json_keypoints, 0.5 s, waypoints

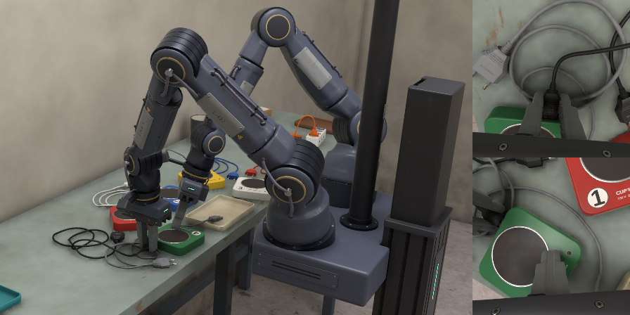R 395 114 40, 19 27 -94, 52 -84 -14, 0. L 406 219 21, -1 -12 -99, 100 -6 0, 18. Camera -495 1577 813, 43 -84 -33, -88 -47 6
{"right": {"points": [372.1, 81.6, 152.8, 389.6, 122.9, 41.0, 399.9, 106.0, 38.2]}, "left": {"points": [407.5, 233.6, 140.6, 425.2, 218.3, 21.4, 387.4, 220.6, 21.5]}}

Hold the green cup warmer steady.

{"right": {"points": [372.7, 85.3, 136.5, 389.8, 126.1, 24.6, 400.1, 109.2, 21.7]}, "left": {"points": [407.4, 220.0, 141.7, 416.0, 201.9, 23.0, 396.0, 203.3, 23.0]}}
